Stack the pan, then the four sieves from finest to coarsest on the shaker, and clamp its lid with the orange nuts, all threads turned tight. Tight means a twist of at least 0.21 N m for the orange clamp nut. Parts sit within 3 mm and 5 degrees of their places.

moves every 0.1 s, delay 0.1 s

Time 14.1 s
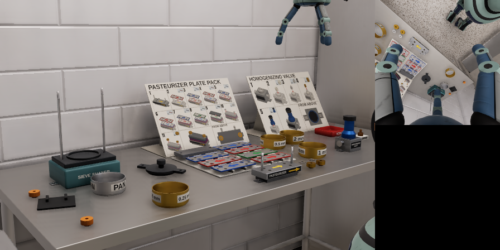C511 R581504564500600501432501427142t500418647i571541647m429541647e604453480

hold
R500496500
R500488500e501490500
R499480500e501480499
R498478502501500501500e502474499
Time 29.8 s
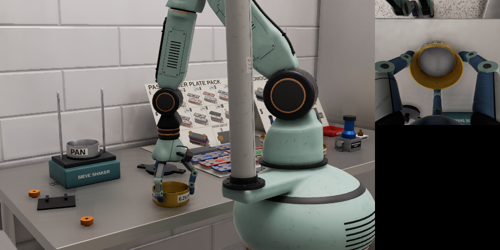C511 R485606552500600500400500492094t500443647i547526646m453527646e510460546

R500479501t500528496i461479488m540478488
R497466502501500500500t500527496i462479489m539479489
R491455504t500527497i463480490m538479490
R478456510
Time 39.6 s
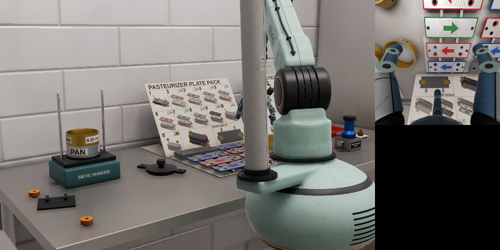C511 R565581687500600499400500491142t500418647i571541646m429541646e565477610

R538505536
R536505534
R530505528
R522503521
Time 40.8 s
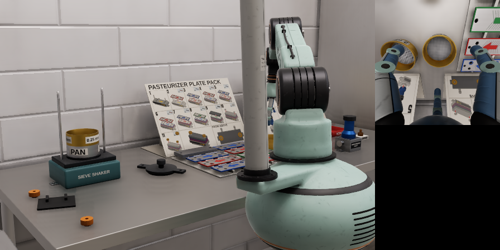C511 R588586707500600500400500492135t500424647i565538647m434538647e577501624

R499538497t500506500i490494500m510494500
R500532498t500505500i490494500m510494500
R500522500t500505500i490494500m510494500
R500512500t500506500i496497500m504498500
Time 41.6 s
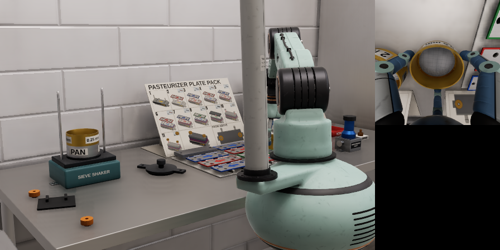C511 R587605705500600500400500492099t500442647i550529647m451529647e577508626

Rt500530496i456475486m544473485
Rt500536494i454475483m548473482
Ri455477484
R500498500t500532495i459480487m542477486
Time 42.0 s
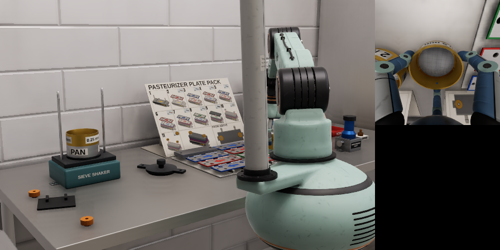C511 R587605705500600500400500492094t500442647i547525646m453526646e577508626

R500491500t500528496i462482489m539478488
R500481500t500526497i464483491m537479490
R500467500t500524498i465484492m535480491
R500457500i466485493m534481492
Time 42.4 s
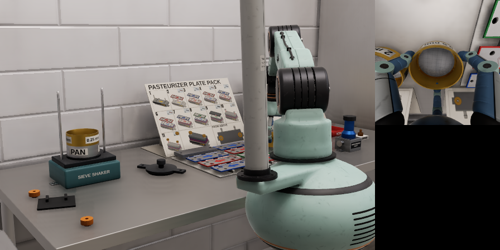C511 R587601705500600500400500492094t500443647i547525646m452527646e577506625

R500459500t500524498i467485493
R500470500i466485492
R500483501t500525497i465485491m537479490
hold
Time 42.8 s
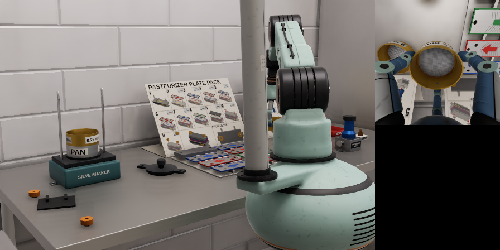C511 R587585705500600500400500492094t500443647i547526646m452527647e577498622

hold
Rm536479490
B500501500
B500505500
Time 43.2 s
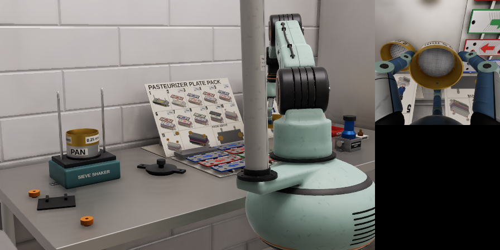C511 R587584705500600500400500492094t500443647i546526646m452527646e577498622

B500513500
B499521499
R498498498 B499526499
Ri464486492m535478491 B499527500
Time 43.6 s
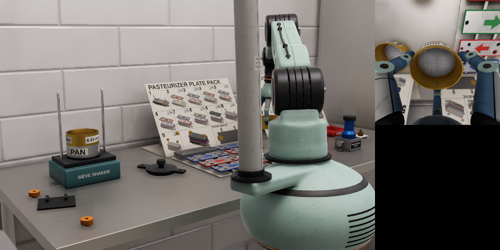C511 R582584702500600500400500492094t500443647i546526646m452527646e573498619

B500524500
B500517499
Rt499526497i465485491m537479490 B500508499
hold
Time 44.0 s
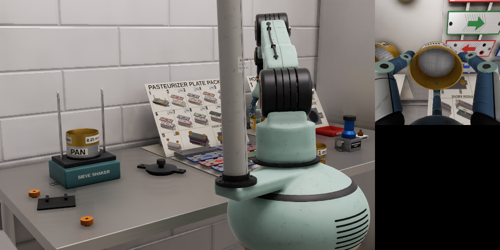C511 R575584696501600500400501492094t500443647i545527647m451526647e565498613

hold
hold
hold
hold
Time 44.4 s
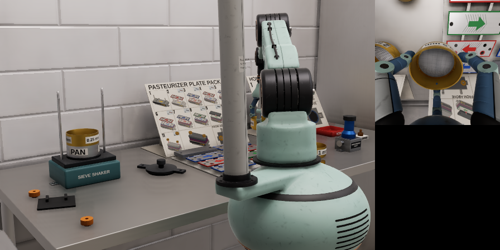C511 R575584696500600500400500492094t500443647i545527647m451526646e565498613

hold
Rt499526497i466484491m538479490
hold
hold
R490498491
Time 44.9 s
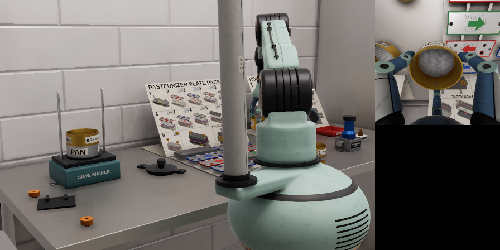C511 R575584696500600500400500492094t500443647i545527647m451526646e565498613

R479496481
R469493472
R463492466t499525497i467484492m539480490
R460492464
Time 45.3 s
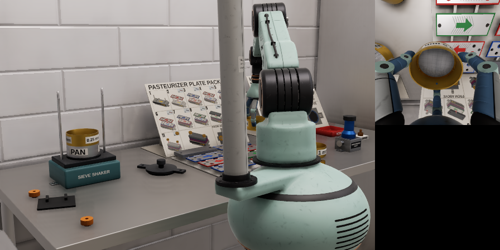C511 R567583689500600500400500492094t500443647i545527647m451526646e560488608

R459492463
R460492464
R460492464
R461492464
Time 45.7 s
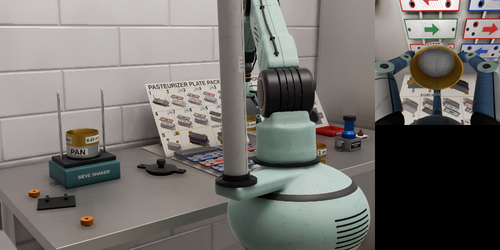C511 R549580673500600501400500492094t500443647i545526647m451527647e551474598

R460492464t499525497i468485492
R460492465t499525498m539479490
R460493464t499525498
R460493464t499525498i468485493
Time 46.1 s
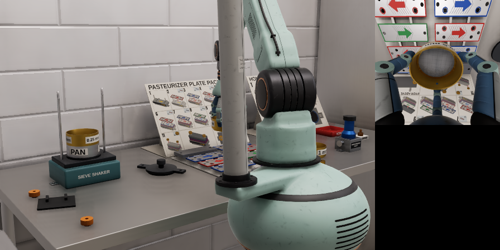C511 R532577658500600501400500492094t500443647i546526646m451527647e544465587

R460492465t499525497m540478489
R460492465t499525497
R460492464t499526497i467485492m541478488
R461493464t499526497
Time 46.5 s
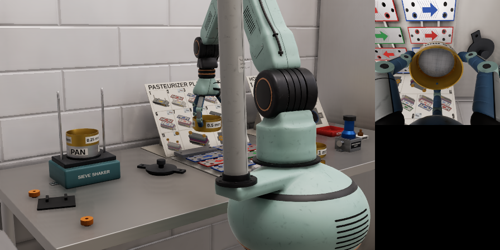C511 R514574643500600501400500492094t500443647i546526647m452527647e537459577

R460493464t499526497m540478488
R460492465t499526497m539478489
R460492465t499526497
R460493464t499525497i468485493
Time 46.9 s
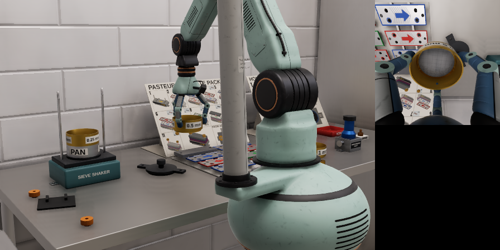C511 R496571627500600501400500492094t500443647i546526647m452527647e532455568

R460493464500499500500t498525497i468486493
R460493464t498525497m540478489
R460493465t498525497
R460493465t498525497m539478489
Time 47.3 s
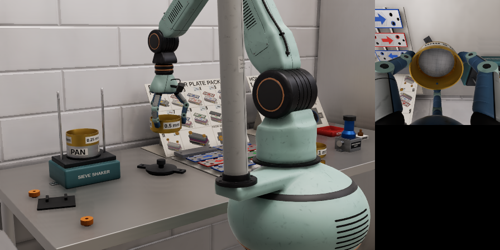C511 R479568612500600501400501491094t500443647i546526647m452527647e527453561

R460493465t498525497i469486493
R460493464t498525497
R460493465t498525497
R460492465t498525497
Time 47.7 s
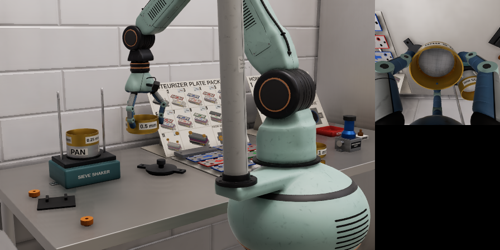C511 R461565596500600501400500492094t500443647i546526647m452527647e521454556

R459493468t498525497
R455494476t498525497i469487493
R452494489t498525497
R454496511t498525497
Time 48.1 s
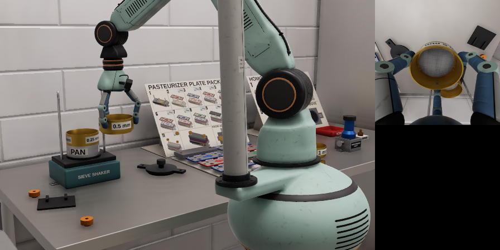C511 R443562583500600501400500492094t500443647i546526647m452527647e512457552

R461498528t498525497
R471500532t498524498m538478490
R481500525t498524498
R491499514t498524498
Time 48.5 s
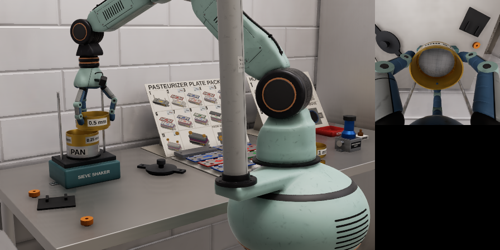C511 R426561591500600500400500491094t500443647i546526647m452527647e500468557

R498499504t498525497m539478489
Rt498525497
Rt498525497i468487493
R498500502t498525497
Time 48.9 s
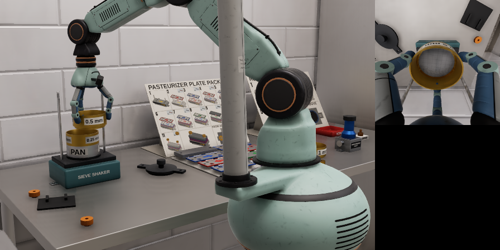C511 R423560595500600500400500491094t500443647i546527647m452527647e498471559

R492501510t498524498m538478490
R485503519t498524497i469487493
R481507524t498524498
R482511524t498525497m539478489
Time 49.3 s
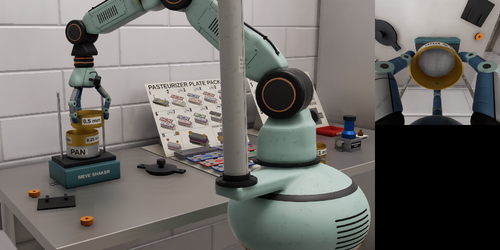C511 R420561599500600500400500491094t500443647i546527647m452527647e495475562

R488512516t498524497
R496511505t498524497
R500510500t498524497i469488493m537478490
R500509500t498524497
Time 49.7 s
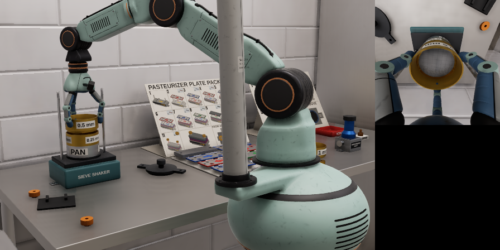C511 R415566606500600500400500491094t500443647i546527647m452527647e490484566

R500506500t498524498
Rt498524498i469488494
Rt498523498m537479491
Rt498523498
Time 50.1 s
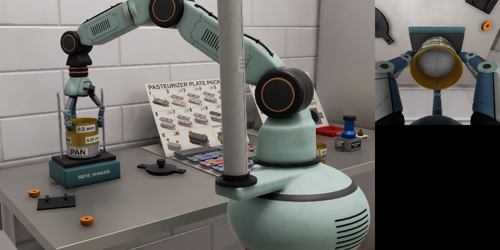C511 R415568606500600500400500491094t500443647i545527646m451527646e489484566

R500501500t499518499i477490496m529484495
R500500500t499506500i492497500m510494500
R500499500t500499500i501501500m499500500
R500498500t500497500i502502500m497501500
R500497500t500495500i504502500m496502500
R500492500t500484500i517509500m487508500
R501487498t500477500i524513500m480513500
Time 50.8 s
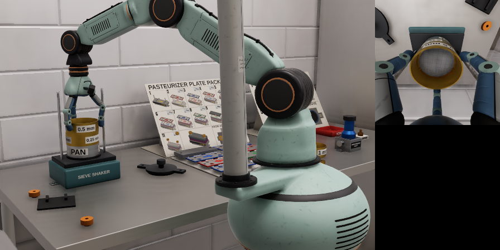C511 R415568606500600500400500491101t500439647i548529647m448529647e489484566

R507480490t500484500i519510500m484510500
R515475480t500493499
R524479468
R530490460
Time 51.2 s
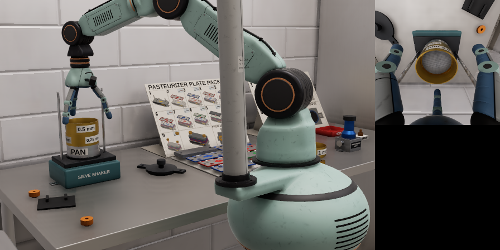C511 R418560602499600500400499491142t500419647i571541647m429541647e494477563

R534497457
R537499461
R543499476
R549500493
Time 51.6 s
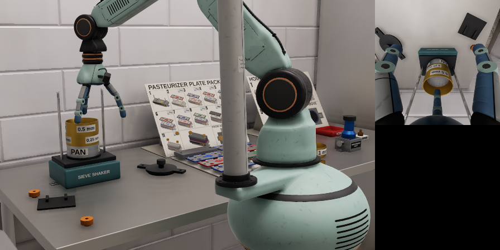C511 R432557584499600501400499491142t500418646i572541647m429541647e506461553

R550501511499500499500
R549503521
R549505525
R548506525
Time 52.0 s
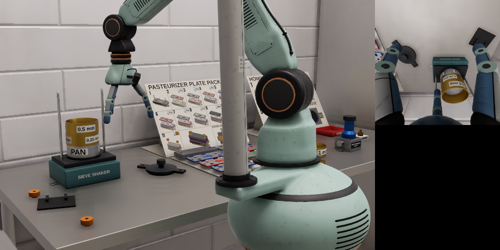C511 R453558586499600500400499491142t500418646i572541647m429541647e520453551

R548506526
R548506526
R547506525
R547507524
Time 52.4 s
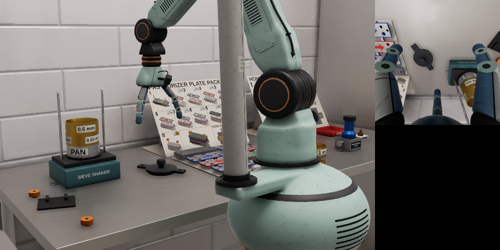C511 R474561597499600500400499491142t500418646i572541647m429541647e530449552

R547507525
R547507525
R548507525
R548507525
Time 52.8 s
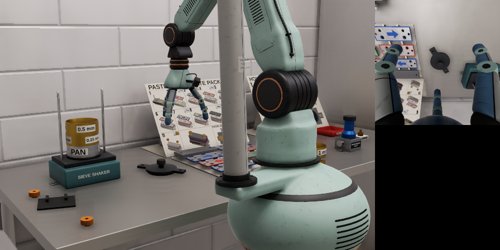C511 R495564608499600500400499491142t500418646i572541647m429541647e537448554

R547506526
R548507526
R547507526500500500500
R547507525
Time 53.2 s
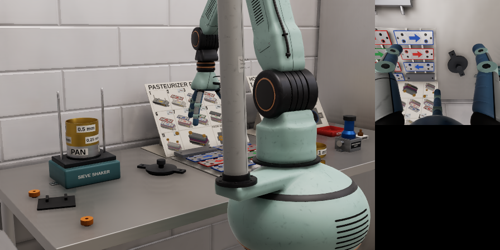C511 R516567619500600500400500491142t500418646i572541647m429541647e543448558

R547507525
R548507526
R547507526
R548507526
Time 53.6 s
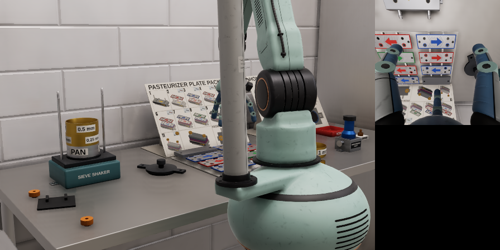C511 R537570629499600500400499491142t500418646i572541647m429541647e548450565

R548507526
R548507526
R548508526
R548508526
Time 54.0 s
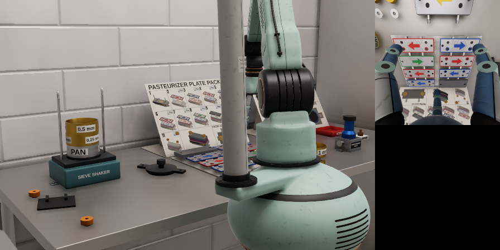C511 R558573640499600500400499491142t500418646i572541647m429541647e555454574

R547507526
R547507526
R547508526
R547509525
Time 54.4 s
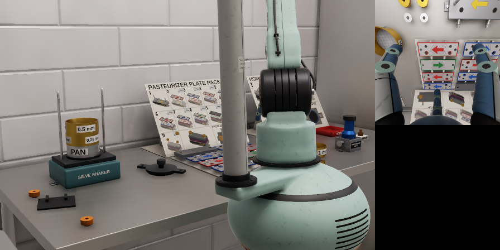C511 R579576651500600500400500491142t500418646i572541647m429541647e564461584

R547509525
R547510525
R546510525
R546510525
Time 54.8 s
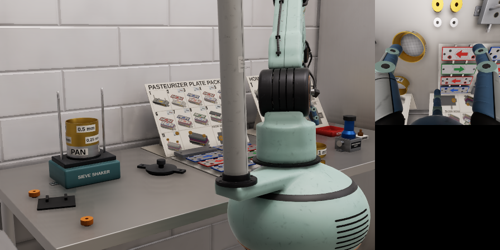C511 R600580661500600499400500491142t500418646i572541647m429541647e575471593

R537508520501500500500
R527506514
R514503507
R504501502
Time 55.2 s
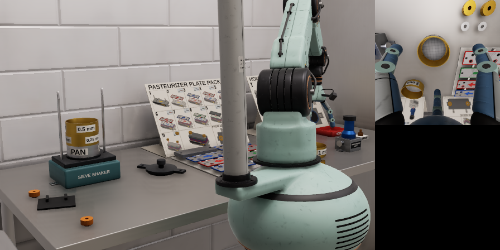C511 R617583670499600500400499491142t500418646i572541647m429541647e584482600

hold
hold
R500517501t500513501i489494500m511494500
R500534501
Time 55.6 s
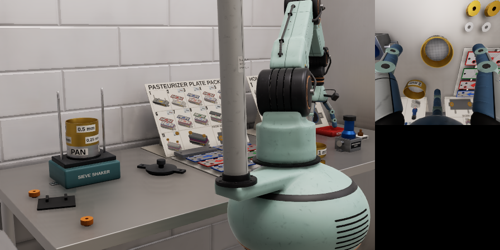C511 R618583670500600500400500491142t500418646i572541647m429541647e585482600

R500541501t500511500m509495499
R500538500t500506499i492496499m508496499
R500530500t500505499i492495499m509495499
R500522500t500505500i491495500m510495500
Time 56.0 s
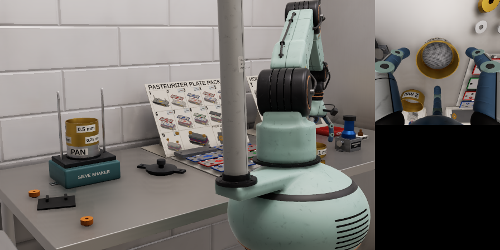C511 R618599671500600500400500491119t500433647i559534647m441534647e587490604

R500512500t500506500i490494500m510494500
Rt500507500i496498500m505497500
Rt500508500i501501500m504497500
Rt500505500i499500500m501500500
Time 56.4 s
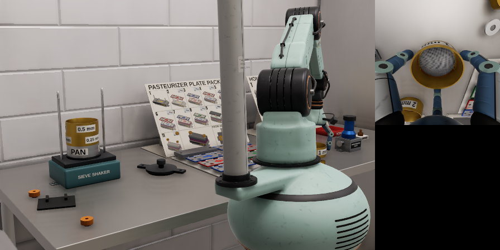C511 R618605671500600500400500491100t500440647i550528647m451528647e588493606

Rt500505500i485492499m514492499
Rt500519499i466481494m532482494
Rt500533495i453473484m547473483
Rt500535494i453475484m547475483
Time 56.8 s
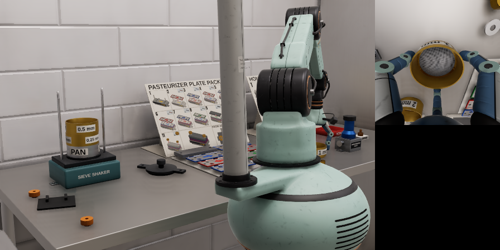C511 R618605671500600500400500491096t500443647i549527647m452526646e587493606

R500499500
R500490500t500533494i455477485m544477484
R500478500t500530495i457478487m543478486
R496464498t500529496i459479488m541479487
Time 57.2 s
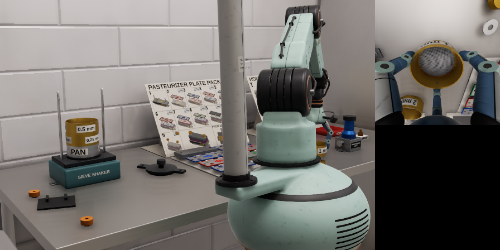C511 R618602671500600500400500491094t500444647i548527647m453525647e587492605

R490453495t500527497i461479490m539480489
R478454488t500526497i462480490m538481489
R467463482t500525497m537481490
R458473478i463481491
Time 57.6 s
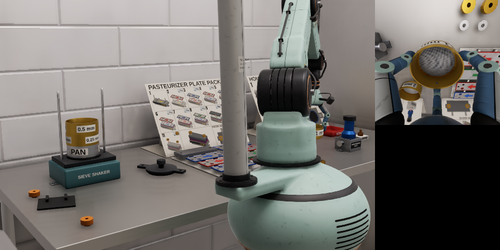C511 R611584667500600501400500491094t500443647i549527647m453526647e583480599

R454482475
R452486473
R453486474
R452486474499500500500
